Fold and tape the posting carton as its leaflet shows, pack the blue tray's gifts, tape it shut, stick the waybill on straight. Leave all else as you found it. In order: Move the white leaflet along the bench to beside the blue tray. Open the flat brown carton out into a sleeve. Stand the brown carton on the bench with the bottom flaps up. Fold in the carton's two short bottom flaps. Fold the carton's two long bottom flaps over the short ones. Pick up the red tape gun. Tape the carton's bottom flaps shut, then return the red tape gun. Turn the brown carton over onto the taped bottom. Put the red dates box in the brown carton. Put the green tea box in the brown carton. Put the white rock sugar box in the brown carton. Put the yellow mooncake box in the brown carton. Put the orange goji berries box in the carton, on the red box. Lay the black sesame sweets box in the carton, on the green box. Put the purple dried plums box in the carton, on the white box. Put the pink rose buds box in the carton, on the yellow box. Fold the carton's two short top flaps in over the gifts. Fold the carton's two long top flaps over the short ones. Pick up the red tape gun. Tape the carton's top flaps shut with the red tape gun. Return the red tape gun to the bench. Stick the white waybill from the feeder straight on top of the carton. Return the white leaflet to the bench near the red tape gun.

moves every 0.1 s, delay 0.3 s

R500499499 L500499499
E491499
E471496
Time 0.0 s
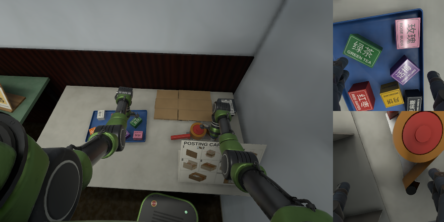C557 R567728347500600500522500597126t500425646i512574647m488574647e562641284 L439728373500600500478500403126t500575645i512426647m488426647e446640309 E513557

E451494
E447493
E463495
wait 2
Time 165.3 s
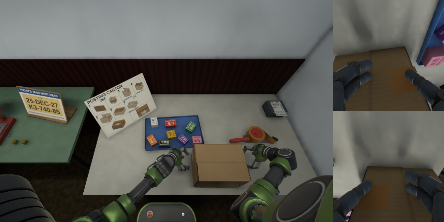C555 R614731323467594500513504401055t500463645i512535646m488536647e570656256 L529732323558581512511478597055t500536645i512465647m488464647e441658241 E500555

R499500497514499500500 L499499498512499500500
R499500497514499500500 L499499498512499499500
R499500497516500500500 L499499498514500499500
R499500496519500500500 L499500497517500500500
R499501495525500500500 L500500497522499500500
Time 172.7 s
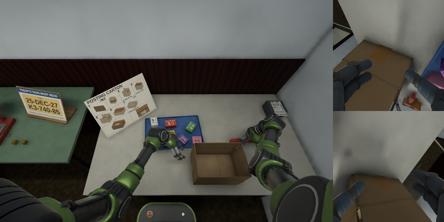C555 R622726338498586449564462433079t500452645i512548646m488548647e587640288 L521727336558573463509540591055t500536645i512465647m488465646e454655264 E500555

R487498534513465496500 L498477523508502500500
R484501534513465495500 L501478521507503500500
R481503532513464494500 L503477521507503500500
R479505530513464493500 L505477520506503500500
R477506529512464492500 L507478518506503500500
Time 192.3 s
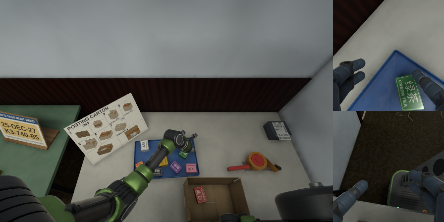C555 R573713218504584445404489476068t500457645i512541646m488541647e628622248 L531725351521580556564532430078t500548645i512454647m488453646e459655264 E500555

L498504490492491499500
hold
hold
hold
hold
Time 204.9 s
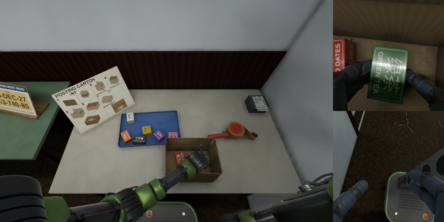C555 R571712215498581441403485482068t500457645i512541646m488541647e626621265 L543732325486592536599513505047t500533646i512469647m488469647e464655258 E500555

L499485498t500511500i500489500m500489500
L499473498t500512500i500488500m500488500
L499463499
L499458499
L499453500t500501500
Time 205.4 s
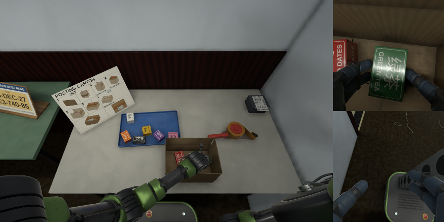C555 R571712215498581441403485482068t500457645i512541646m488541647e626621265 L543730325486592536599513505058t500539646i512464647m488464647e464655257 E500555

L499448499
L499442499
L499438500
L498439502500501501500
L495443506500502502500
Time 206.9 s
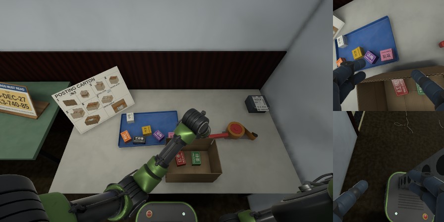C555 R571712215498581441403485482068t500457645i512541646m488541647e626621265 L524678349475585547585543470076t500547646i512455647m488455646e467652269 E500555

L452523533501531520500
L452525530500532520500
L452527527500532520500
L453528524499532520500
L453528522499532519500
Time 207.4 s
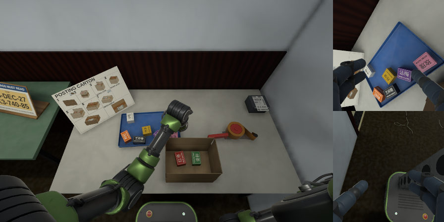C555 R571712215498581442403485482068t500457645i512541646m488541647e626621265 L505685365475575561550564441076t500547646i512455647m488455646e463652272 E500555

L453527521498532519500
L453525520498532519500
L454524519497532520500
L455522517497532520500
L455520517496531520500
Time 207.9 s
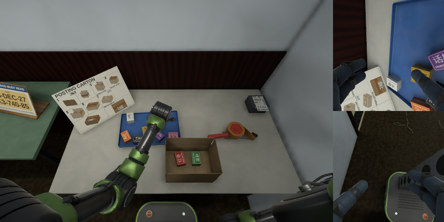C555 R571712215498581442403485482068t500457645i512541646m488541647e626621265 L482698378488570570490569429076t500547646i512455647m488455646e456653272 E500555

L456518517496531520500
L456516518495531520500
L456515519494530521500
L456513520493530521500
L456511521492530521500
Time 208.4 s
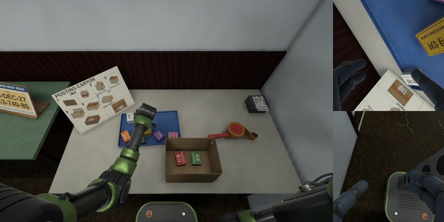C555 R571712215498581442403485482068t500457645i512541646m488541647e626621265 L464708385499572569442556441076t500547646i512455647m488455646e452653274 E500555

L457509521491529520500
L462507519491525518500
L470505515493520514500
L482502509496512509500
L491501503498505504500
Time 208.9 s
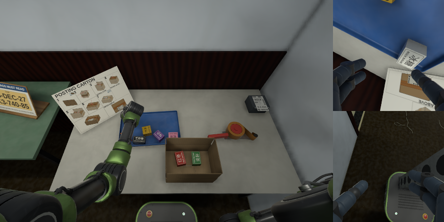C555 R571712215498581441403485482068t500457645i512541646m488541647e626621265 L445714394506581558408526473076t500547646i512455647m488455646e448650282 E500555

hold
hold
L500499499
hold
hold
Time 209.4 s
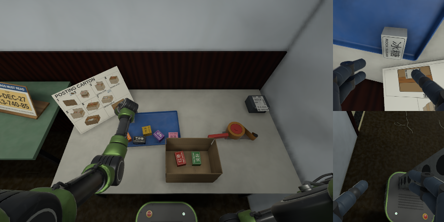C555 R571712215498581441403485482068t500457645i512541646m488541647e626621265 L437716398505586551401512489076t500547646i512455647m488455646e447647287 E500555

L500499500
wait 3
L500514497t500496500i500505500m500505500
L501527496
L501535495t500496500i500505500m500505500
L500532497t500496500i500505500m500505500
L500529498t500495500i500505500m500505500
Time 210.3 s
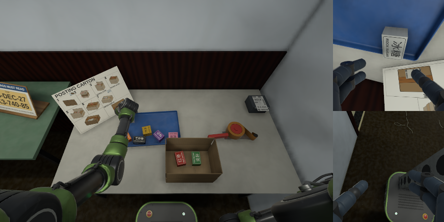C555 R571712215498581441403485482068t500457645i512541646m488541647e626621265 L437717398505586551401512489074t500547646i512455647m488455646e447647288 E500555

L500525498t500495500i500505500m500505500
L500515498t500495500i500505500m500505500
L499507498t500495500i500505500m500505500
Lt500495500i500505500m500505500
Lt500495500i500505500m500505500
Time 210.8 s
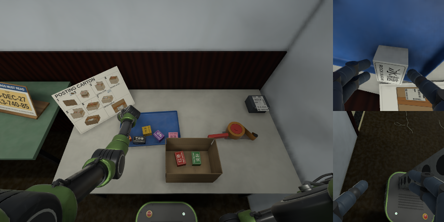C555 R571712215498581441403485482068t500457645i512541646m488541647e626621264 L437732397505586551401512489058t500539646i512464647m488464647e447644293 E500555

Lt500494500i500505500m500505500
Lt500494500i500505500m500505500
Lt500498499i500501500m500501500
Lt500495498i500504499m500503499
Lt500491497i500507498m500506498
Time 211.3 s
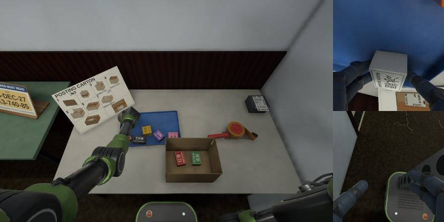C555 R571712215498581441403485482068t500457645i512541646m488541647e626621265 L437733397505586551401512489046t500532646i512470647m488470647e447643294 E500555

L500496500t500489497i500508498m500508498
L500484500t500490498
L500471499
L500464499500499499500i500508498
L501464498500496498500
L502469500500492496500
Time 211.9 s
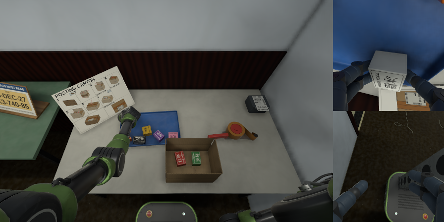C555 R571712214498581441403485482068t500457645i512541646m488541647e626621264 L437732397505586551401512489044t500531645i512470647m488470646e447644293 E500555

L505474501501487493500
L512479501501479488500
L520482500502472484500
L527484496503468482500
L533486493503467482500
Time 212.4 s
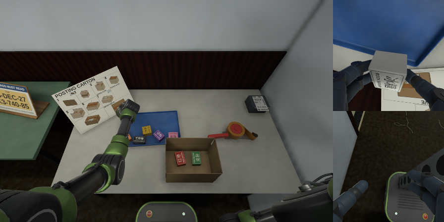C555 R571712215498581441403485482068t500457645i512541646m488541647e626621265 L438718398504585552403517480044t500531645i512470646m488470646e447647288 E500555

L536488489504466482500
L538488486504466482500
L538488483504465483500
L538487481504465483500
L538485478504465484500
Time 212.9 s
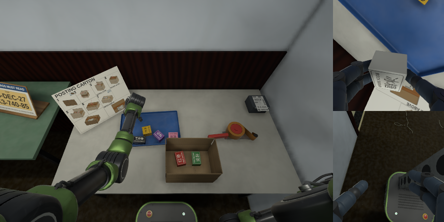C555 R571712215499581441403485482068t500457645i512541646m488541647e626621264 L451711396500582557430541441044t500531645i512471646m488470646e451646290 E500555

L538483476503465484500
L537481474503465484500
L536479472502465484500
L535477469501465485500
L535475467500464485500
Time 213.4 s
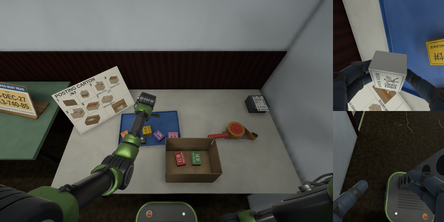C555 R571712215498581441403485482068t500457645i512541646m488541647e626621265 L470704387486580559489558419044t500531645i512471646m488470646e456648284 E500555

L534472465499464484500
L534471464498464484500
L534470461496465484500
L534470458494465484500
L534469455492466483500
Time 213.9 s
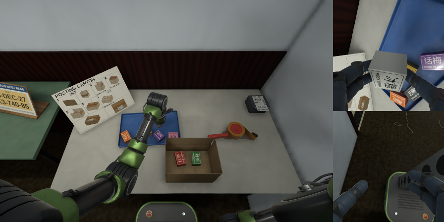C555 R571712215498581441403485482068t500457645i512541646m488541647e626621265 L486693372475584549546555430044t500531645i512471646m488470646e459650278 E500555

L534471453490466483500
L534474449487467484500
L534478445484467485500
L533485440481469487500
L532493437478470489500
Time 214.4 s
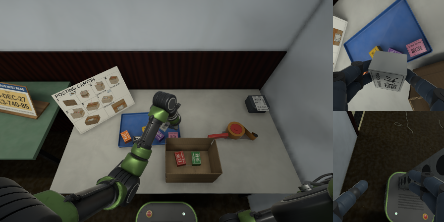C555 R571712215498581441403485482068t500457645i512541646m488541647e626621265 L501680352477594525587532462044t500531645i512471646m488470646e460652273 E500555

L528503434475473493500
L524511434474476496500
L516519444478482499500
L510526458483487500500
L505536473489492501500
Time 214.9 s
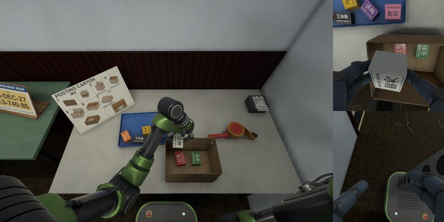C555 R571712215498581441403485482068t500457645i512541646m488541647e626621265 L515676327488599490599511496044t500531645i512471646m488470646e460653268 E500555

L502546483493496501500
L500554491497498500500
L500559496
L499560499
L499558499
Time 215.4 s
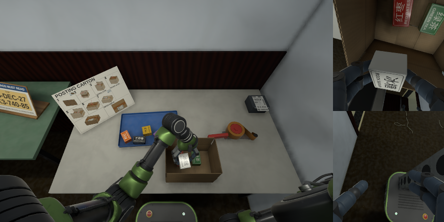C555 R571712215498581441403485482068t500457645i512541646m488541647e626621265 L520692309492593463598513512044t500531645i512471646m488470646e456656259 E500555

L499552499
L499546499
L499539499
L499534499
L499528500
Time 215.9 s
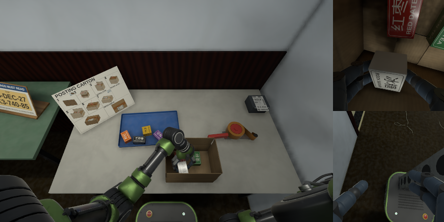C555 R571712215498581442403485482068t500457645i512541646m488541647e626621265 L521717308493592462598513513044t500531645i512471646m488470646e455656258 E500555

L499522500
L499512500
hold
L499501499
hold
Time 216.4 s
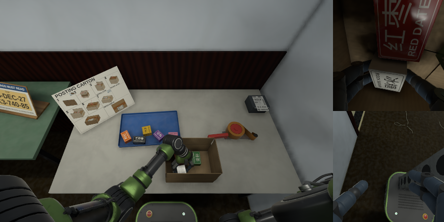C555 R571712215498581441403485482068t500457645i512541646m488541647e626621265 L520731308493593463598513513044t500531645i512471646m488470646e456656260 E500555

hold
L500500499500500500500t500493499i500506499m500506499
Lt500498500i500502500m500502500
Lt500501500i500499500m500499500
L499499499t500502500i500498500m500498500
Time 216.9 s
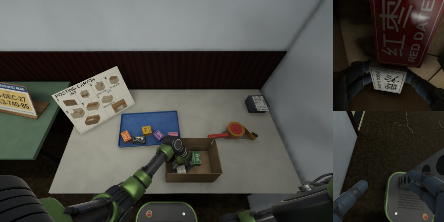C555 R571712215498581441403485482068t500457645i512541646m488541647e626621265 L520732308493593463598512513044t500531645i512471646m488471646e456656260 E500555

L499498499t500503500i500497500m500496500
L499496499t500504500i500496500m500495500
L499485499t500511500i500488500m500488500
L499473499t500516500i500483500m500483500
L499463499
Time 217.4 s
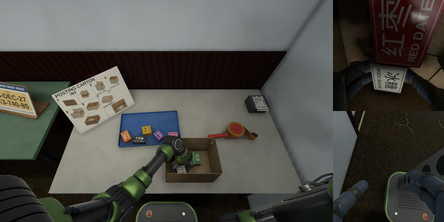C555 R571712215498581441403485482068t500457645i512541646m488541647e626621265 L521732308493593463598513513049t500534645i512468647m488468646e456656260 E500555

L499459499m500492500
L499454499
L499448499
L499442499
L498439500
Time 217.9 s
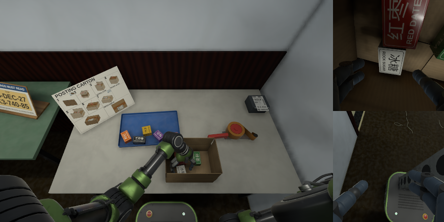C555 R571712215498581441403485482068t500457645i512541646m488541647e626621265 L521720308493593463598512513082t500550645i512452647m488451646e455656258 E500555

L497440503
L495445507500500501500
L492456515502500501500
L487467525503500501500
L479477540505499499500
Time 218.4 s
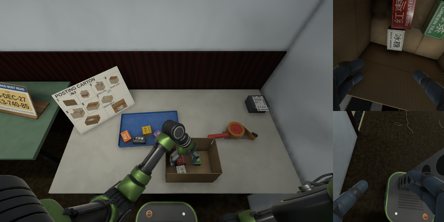C555 R571712215498581441403485482068t500457645i512541646m488541647e626621265 L520695309493593464598512513083t500551645i512451647m488451647e455656259 E500555

L472484554507499498500
L465491562509498497500
L462497564510498497500
L459506562509497498500
L458515559509497499500
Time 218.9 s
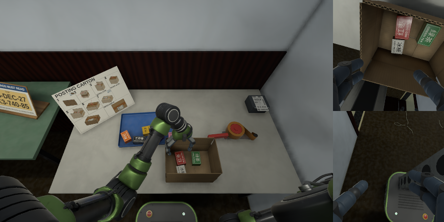C555 R571712215498581442403485482068t500457645i512541646m488541647e626621265 L514681323494595469598511515083t500551645i512451647m488451647e458654267 E500555

L456525554509497500500
L455534550508497502500
L455541543507497504500
L455547538506498506500
L455551532507499507500
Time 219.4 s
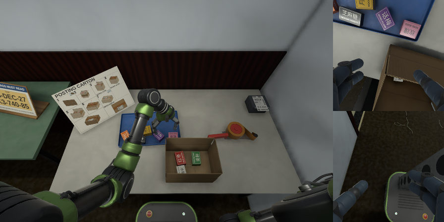C555 R571712215498581441403485482068t500457645i512541646m488541647e626621265 L494686353499598483598505521083t500551645i512451647m488451647e454651279 E500555

L456553527507500507500
L461547522508500506500
L468538516507500505500
L479523509
L490511503
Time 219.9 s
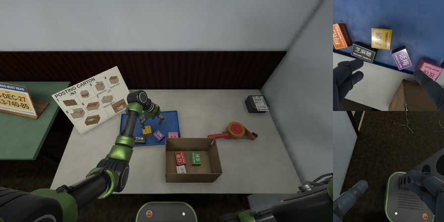C555 R571712215498581442403485482068t500457645i512541646m488541647e626621265 L474708369490599491596512524083t500551645i512451647m488451647e450648285 E500555

hold
L500500499501500500500
hold
L500502500t500495500i500504500m500504500
L499514501i500505500m500505500
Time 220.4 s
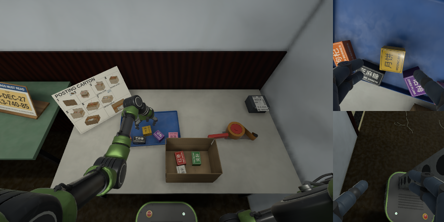C555 R571712215498581441403485482068t500457645i512541646m488541647e626621265 L467716373487599496596514524083t500551645i512451647m488451647e449648285 E500555

L499527503t500495500i500505500m500505500
L499533503t500495500i500505500m500505500
L499532503t500495500i500505500m500505500
L499529501t500495500i500505500m500505500
L499524500t500495500i500505500m500505500
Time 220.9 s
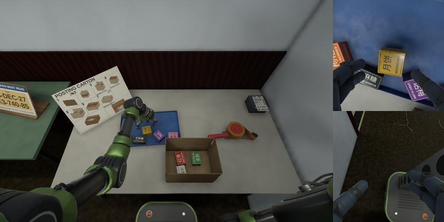C555 R571712215498581442403485482068t500457645i512541646m488541647e626621265 L468722374487599496596514524074t500546645i512455647m488455647e449647288 E500555

L499516499t500495500i500505500m500505500
Lt500495500i500505500m500505500
L499501499t500495500i500505500m500505500
Lt500495500i500505500m500505500
Lt500499500i500505500m500501500
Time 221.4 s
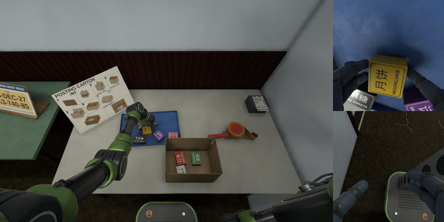C555 R571712215498581441403485482068t500457645i512541646m488541647e626621264 L467733374487599496596514524061t500539645i512462647m488462647e449645292 E500555

Lt500497500i500502500m500502500
Lt500493499i500504499m500505499
Lt500489498i500507499m500508499
hold
L499497499t500489498i500508499m500509499
L499485499t500490498i500509499
L500471499
L502462498
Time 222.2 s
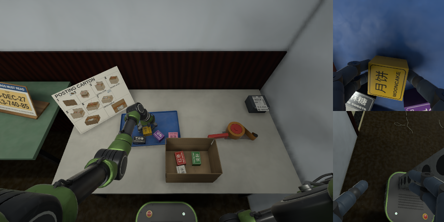C555 R571712215498581441403485482068t500457645i512541646m488541647e626621265 L467733374487599497596514524052t500534645i512465647m488465647e449645292 E500555

L505461495498501500500
L511464492496502499500
L518466489494503499500
L529462486494504499500
L539456484494504499500
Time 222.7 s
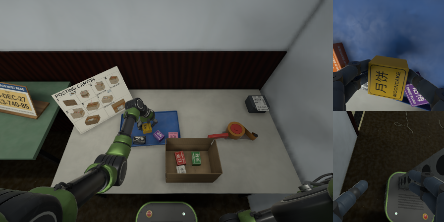C555 R571712215498581441403485482068t500457645i512541646m488541647e626621265 L469720374487599496596514524052t500535645i512466647m488465647e449647287 E500555

L545451482496504500500
L547450480498504501500
L548452477500504501500
L548454474501504501500
L548458468502503500500
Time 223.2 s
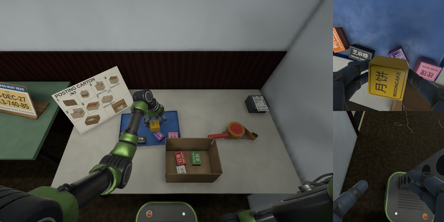C555 R571712214498581441403485482068t500457645i512541646m488541647e626621264 L486699366487599489598515516052t500535645i512466647m488466647e455647286 E500555

L547462463503503499500
L546468457503503498500
L545474452503503498500
L543482447502504498500
L542489444502504497500
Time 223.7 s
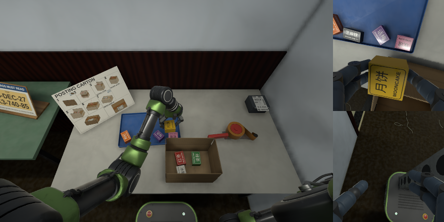C555 R571712215498581441403485482068t500457645i512541646m488541647e626621264 L508681352486599494598514512052t500535645i512466647m488466647e462649279 E500555

L540495442501504498500
L540501441500504498500
L540507442500505500500
L540511445500504501500
L534516455501503501500
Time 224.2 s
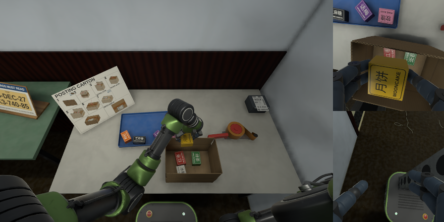C555 R571712215498581441403485482068t500457645i512541646m488541647e626621265 L528677328489599498599511506052t500535645i512466647m488466647e464653267 E500555

L526521467501502501500
L517531479501502501500
L510541487
L505552493
L501558497
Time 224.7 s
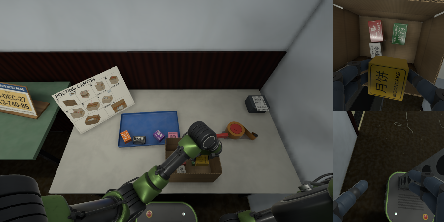C555 R571712215498581441403485482068t500457645i512541646m488541647e626621265 L542685310486599500599514501052t500535645i512466647m488466647e466654260 E500555

L500560499
L499558499
L499552499
L498546499
L498539500
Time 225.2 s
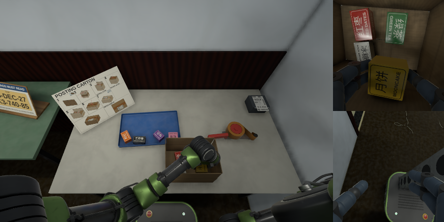C555 R571712215498581441403485482068t500457645i512541646m488541647e626621265 L544710308486599500599514501052t500535645i512466647m488466647e464655258 E500555

L499534500
L499528500
L499522499
L499512499
hold
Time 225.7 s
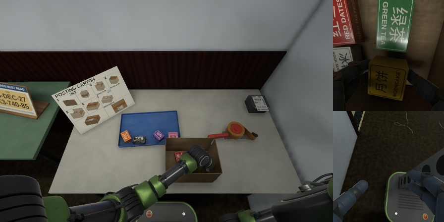C555 R571712215498581442403485482068t500457645i512541646m488541647e626621265 L543729308486599500599514501052t500535645i512466647m488466647e465654259 E500555

L500500499
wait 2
L499500500t500492499i500506499m500506499
Lt500497500i500502500m500502500
Lt500501500i500499500m500499500
L499498499t500502500i500498500m500498500
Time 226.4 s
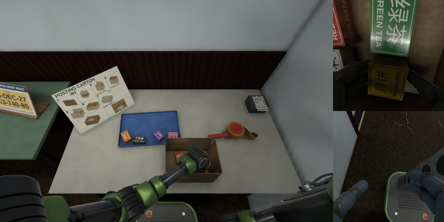C555 R571712215498581441403485482068t500457645i512541646m488541647e626621265 L544732308486599500599514501052t500535645i512466647m488465647e465654259 E500555

Lt500503500i500497500m500497500
L499496499t500504500i500496500m500496500
L499485499t500509500i500491500m500492500
L499473499
L499463499m500495500
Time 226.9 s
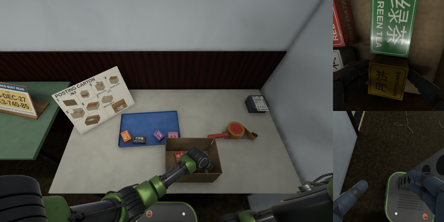C555 R571712215498581441403485482068t500457645i512541646m488541647e626621265 L543732308486599500599514501058t500537645i512463647m488463647e465654259 E500555

L499459499
L499453499
L499448499
L499442499
L498439499
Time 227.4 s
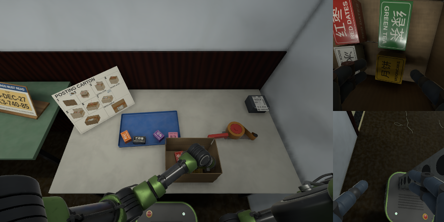C555 R571712215498581441403485482068t500457645i512541646m488541647e626621265 L544718308487599500599513501073t500546645i512455647m488456647e463655258 E500555

L496440501
L492446505500499501500
L486458511500498501500
L479469517501497501500
L466479527502495501500
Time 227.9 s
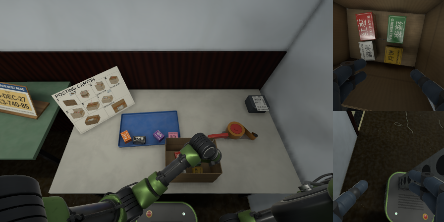C555 R571712215498581441403485482068t500457645i512541646m488541647e626621265 L543695308487599501599513501074t500546645i512455647m488455647e464655258 E500555

L454485536503494500500
L445490541504493499500
L442492542505492499500
L440496540507491499500
L439498539507491499500
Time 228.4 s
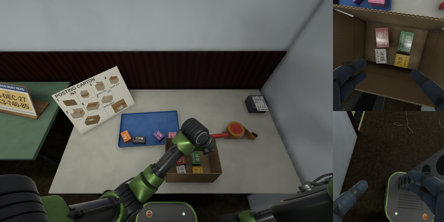C555 R571712215498581441403485482068t500457645i512541646m488541647e626621265 L529681320487599502599513508074t500546645i512455647m488455647e461655261 E500555

L438503537508491499500
L438507536508490499500
L438512533508489500500
L438517532507489501500
L438523529507490502500
